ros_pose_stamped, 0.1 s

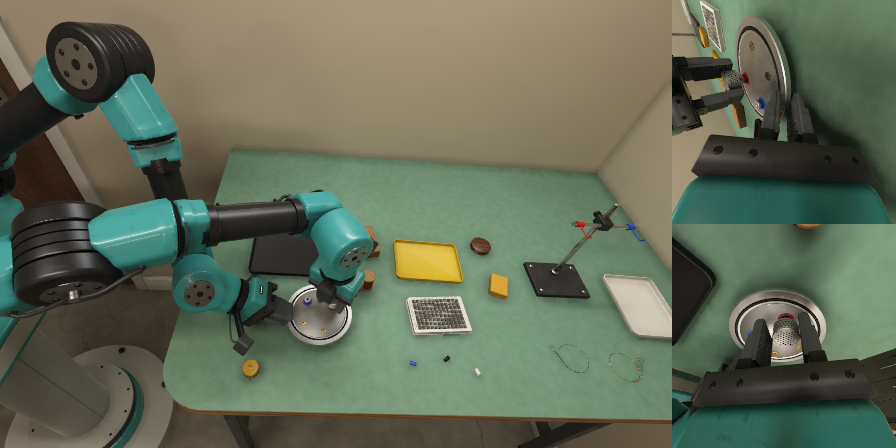R 799 48 49, 0 1 -100, 87 -49 0, 35. L 700 21 22, 80 6 -60, -60 -5 -80, 13. Camera 758 -342 708, 5 67 -74, 100 3 9
right_pose: {position: {x: 0.7990, y: 0.0483, z: 0.0490}, orientation: {x: -0.864, y: -0.504, z: -0.002, w: 0.004}}
right_gripper: {position: 0.0349}
left_pose: {position: {x: 0.6997, y: 0.0208, z: 0.0220}, orientation: {x: -0.659, y: 0.605, z: -0.304, w: 0.327}}
left_gripper: {position: 0.0127}

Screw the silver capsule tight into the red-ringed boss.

right_pose: {position: {x: 0.7992, y: 0.0483, z: 0.0488}, orientation: {x: -0.728, y: -0.686, z: -0.003, w: 0.004}}
left_pose: {position: {x: 0.6997, y: 0.0209, z: 0.0200}, orientation: {x: -0.661, y: 0.605, z: -0.303, w: 0.324}}
left_gripper: {position: 0.0090}
